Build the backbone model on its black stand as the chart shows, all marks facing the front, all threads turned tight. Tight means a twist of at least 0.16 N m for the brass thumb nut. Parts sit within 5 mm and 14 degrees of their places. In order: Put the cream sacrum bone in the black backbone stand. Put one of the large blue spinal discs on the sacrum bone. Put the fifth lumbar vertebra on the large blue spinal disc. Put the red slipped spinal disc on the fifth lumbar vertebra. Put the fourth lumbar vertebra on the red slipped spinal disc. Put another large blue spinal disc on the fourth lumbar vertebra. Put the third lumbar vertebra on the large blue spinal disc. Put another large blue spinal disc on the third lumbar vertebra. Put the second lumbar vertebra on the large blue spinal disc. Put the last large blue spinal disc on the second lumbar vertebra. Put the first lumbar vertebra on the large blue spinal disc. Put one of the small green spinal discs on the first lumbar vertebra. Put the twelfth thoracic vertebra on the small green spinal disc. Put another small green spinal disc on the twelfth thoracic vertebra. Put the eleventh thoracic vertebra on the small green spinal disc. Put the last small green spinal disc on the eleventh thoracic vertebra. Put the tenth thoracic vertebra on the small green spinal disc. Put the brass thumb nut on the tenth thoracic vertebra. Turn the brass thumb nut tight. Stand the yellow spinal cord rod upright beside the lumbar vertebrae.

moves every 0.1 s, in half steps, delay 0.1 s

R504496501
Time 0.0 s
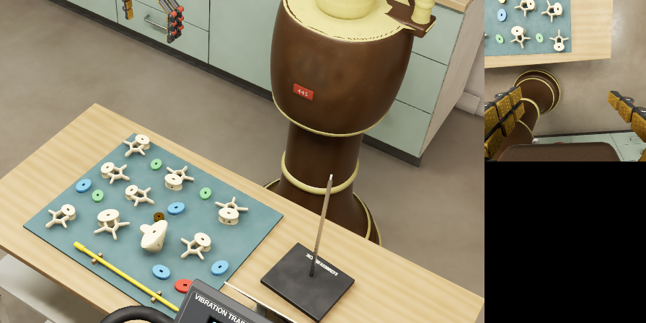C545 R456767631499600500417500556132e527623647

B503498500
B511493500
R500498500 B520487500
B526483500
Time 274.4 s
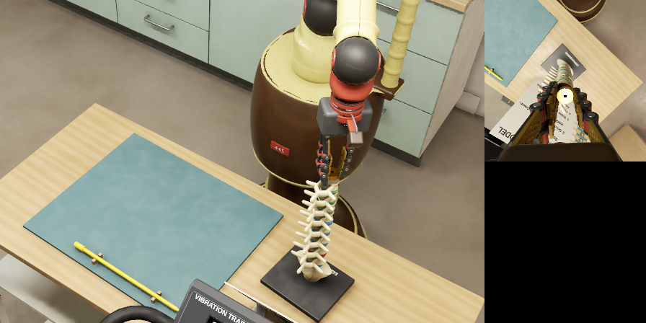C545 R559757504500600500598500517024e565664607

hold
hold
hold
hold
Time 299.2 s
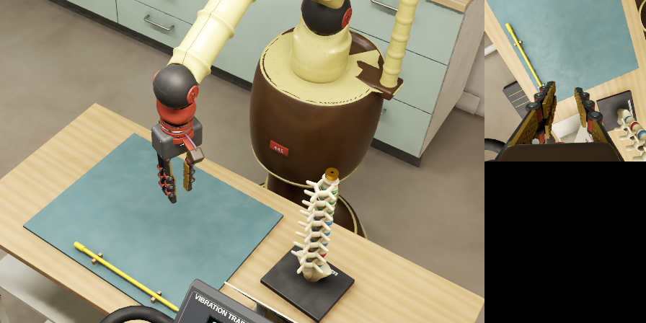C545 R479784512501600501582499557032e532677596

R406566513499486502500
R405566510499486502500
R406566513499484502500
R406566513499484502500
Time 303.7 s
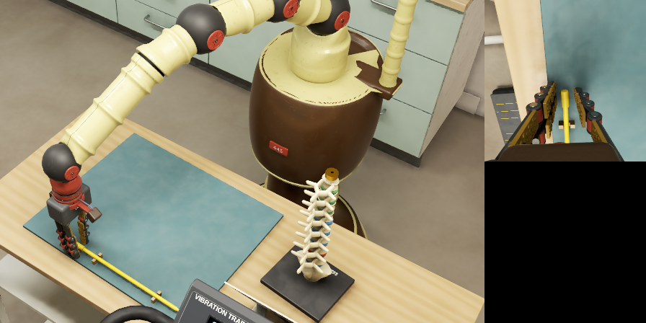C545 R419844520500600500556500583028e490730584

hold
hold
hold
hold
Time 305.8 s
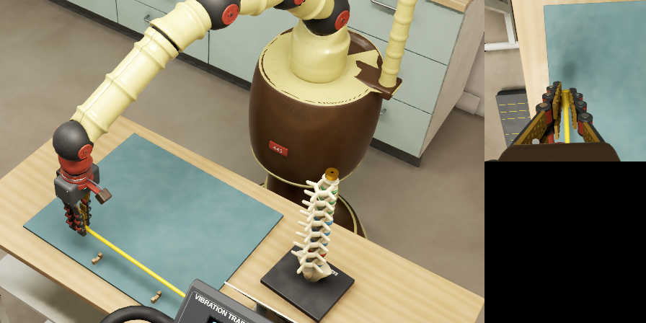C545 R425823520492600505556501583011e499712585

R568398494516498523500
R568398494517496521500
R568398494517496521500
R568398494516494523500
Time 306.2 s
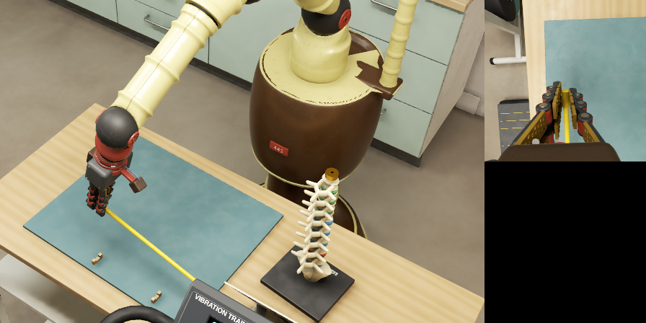C545 R438803518476596514554501584011e515697586

R569398493515492524500
R570398491515492524500
R571400489515490521500
R570402488515490521500
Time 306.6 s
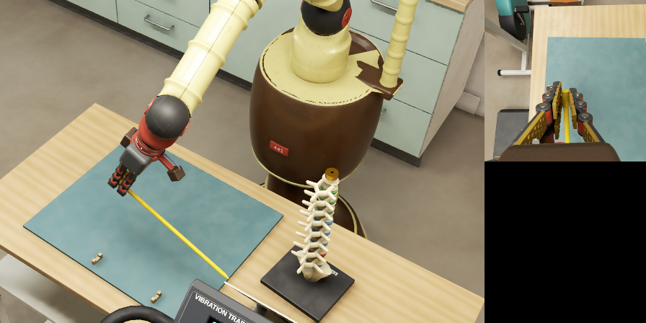C545 R452784517459589522550501587011e530686587

R571402486514488523500
R573402488512488525500
R573400488512486525500
R573402488511486524500
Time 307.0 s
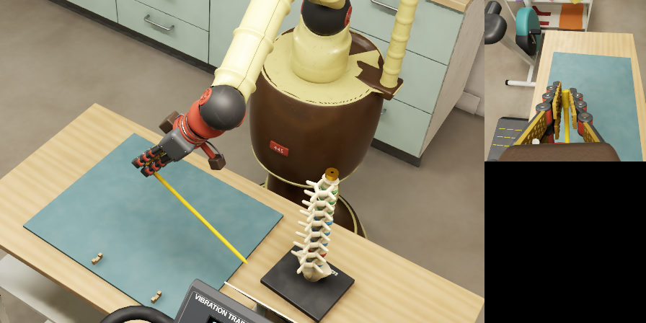C545 R469762513442577526541501591011e546677591

R570402488511486524500
R570402488510486525500
R571402486510486525500
R573404488510486525500
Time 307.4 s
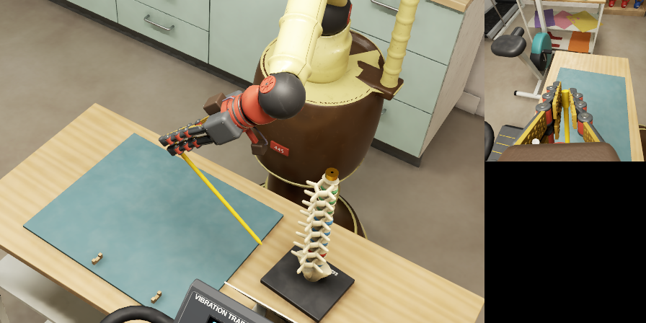C545 R482745511428566524532501595011e554673593

R573402488507486526500
R570402488507486526500
R570402488506486528500
R570404488506486528500
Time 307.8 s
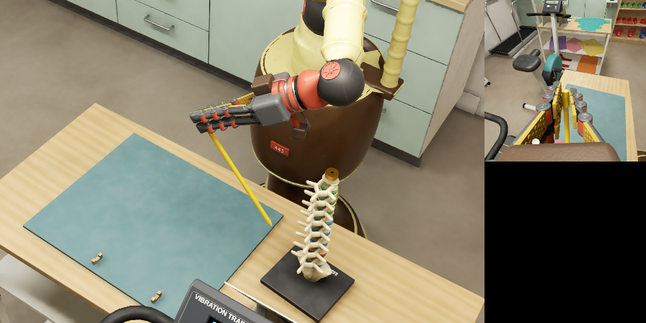C545 R496726508415550519522500598011e563669597

R570402488504486527500
R570402488504486527500
R571402489503486528500
R571404489501484527500
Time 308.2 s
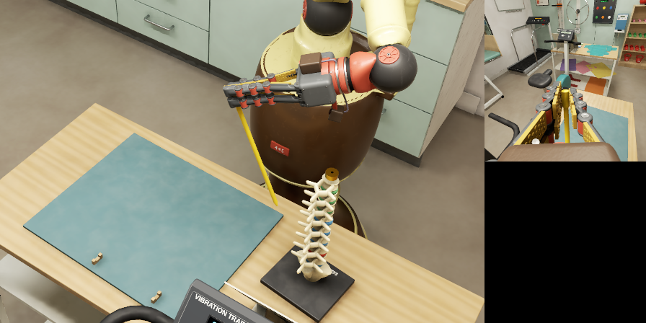C545 R511707505406533511512500599011e571667601

R576406490501482527500
R579410489501480524500
R585416491501478524500
R589422491499476521500
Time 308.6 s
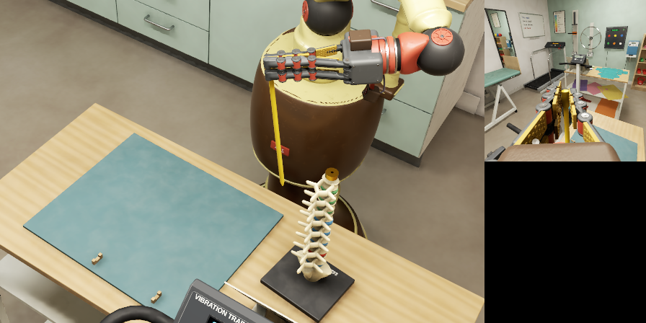C545 R527689502401515500500500600011e577665605

R598434492498472518500
R601446494497470515500
R597472498498470511500
R580500502499472504500
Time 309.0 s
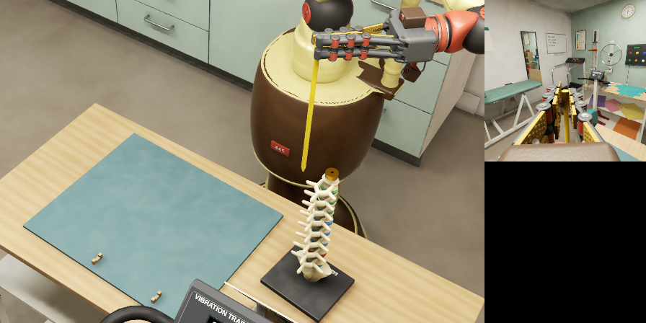C545 R546675500402502481481500598011e582662612

R549530501500482500500
R521546501500492500500
R503554499
R499550502
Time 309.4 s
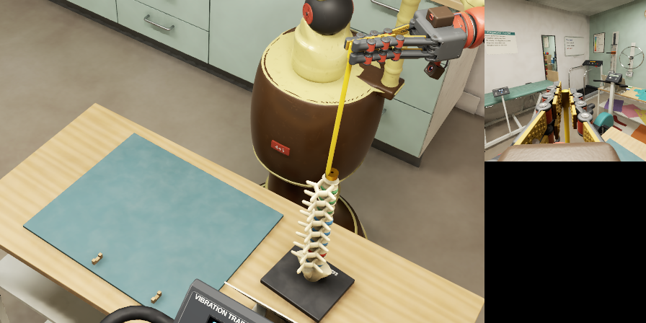C545 R558679500405500468468500595011e584661617

R498542506
R498538506
R498534506
R499528504
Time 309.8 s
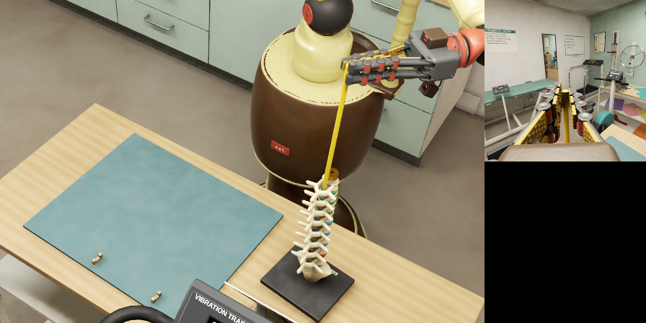C545 R558689499405499468468500595011e584662615

R499516504
hold
hold
hold
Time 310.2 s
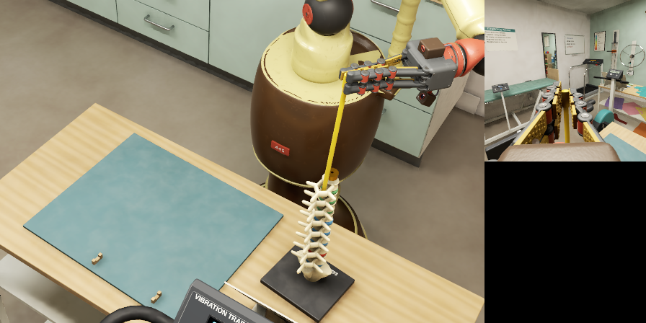C545 R558694499405500468468500595011e585663614

hold
hold
R497498505
hold
hold
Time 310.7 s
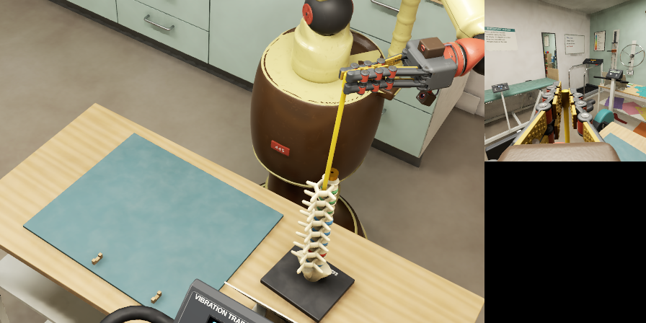C545 R558694499405500468468500595011e585663614

hold
hold
R499508504
R499526504
R499554504500498500500
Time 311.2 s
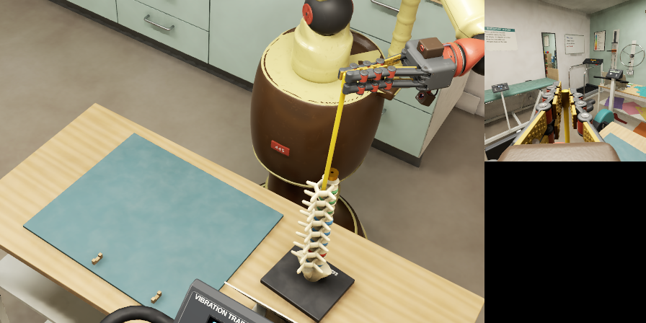C545 R558695500405500468468500595011e585664614

R499574504
R499588504
R499590504
R501592503
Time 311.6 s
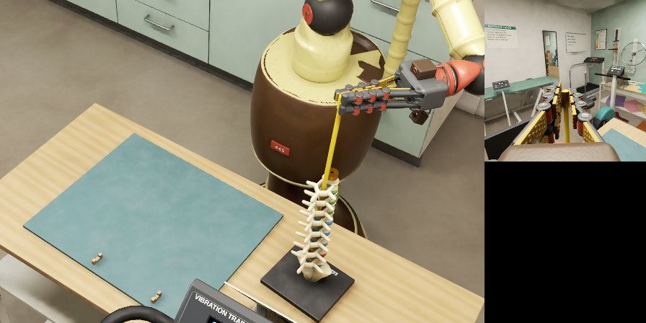C545 R558709500406500467467500594011e586666611

R498590503
R496592502501500498500
R496592502502500497500
R497590501
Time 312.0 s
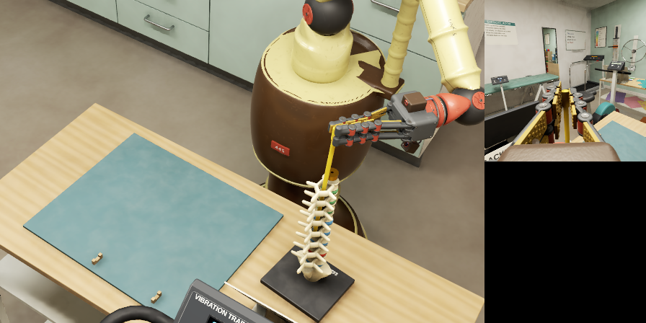C545 R557731499405500467467500595011e590673602

R496590499502500497500
R496580499
R497568501
R499548502
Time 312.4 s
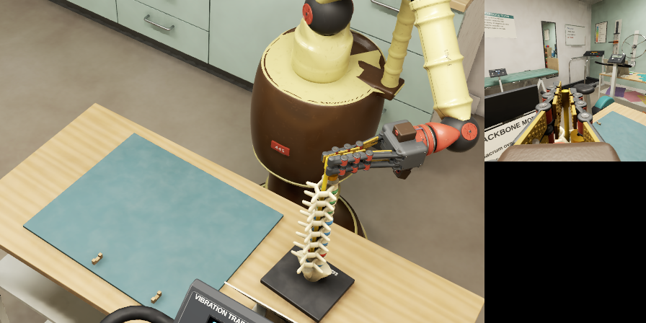C545 R557747499405502468468499595011e592679596

R498532503
R498520503
R498516503
hold
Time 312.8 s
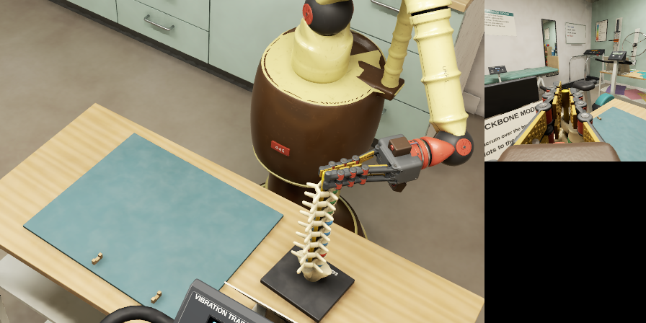C545 R557756499405502467467499595011e593683592

R501502503
hold
hold
hold
R498500503
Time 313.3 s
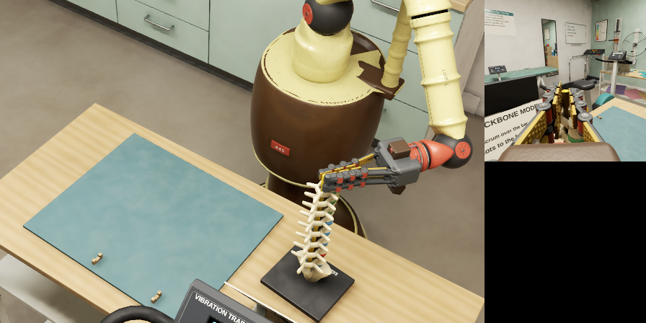C545 R557757499405502468467499595011e593684592

R498502503
R499504504
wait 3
R498502503
R498498503501500498518
hold
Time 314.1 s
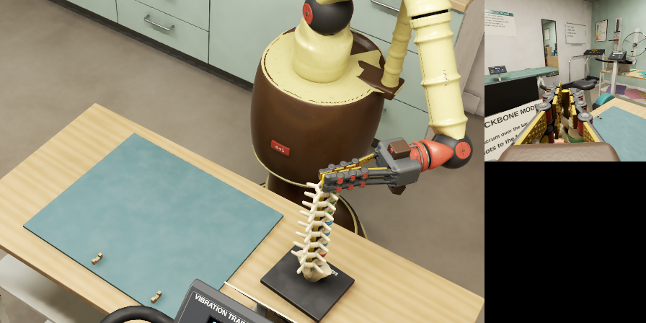C545 R557757499405501467467499595011e593684592

hold
hold
hold
R499494504500500500500
